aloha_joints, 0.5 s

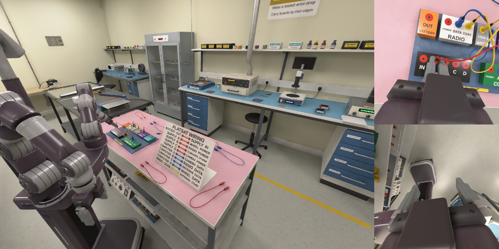R joints 19 -7 20 123 0 44 -19, 308 -272 217, 0 0 -100, 0 -100 0, 94. L joints 117 45 4 104 -109 -35 49, -37 648 87, 40 42 -82, 74 -67 2, 11. Torso joints 741. Base. Camera 676 -645 773, -2 88 -47, 100 1 -3
[2.041, 0.784, 0.069, 1.820, -1.910, -0.616, 0.851, 0.12, 0.328, -0.126, 0.348, 2.144, 0.000, 0.776, -0.328, 1.00, 0.741, 0.000, 0.000, 0.000]

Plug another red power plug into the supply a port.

[2.042, 0.810, 0.085, 1.803, -1.878, -0.610, 0.810, 0.00, 0.328, -0.126, 0.348, 2.144, 0.000, 0.776, -0.328, 1.00, 0.741, 0.000, 0.000, 0.000]
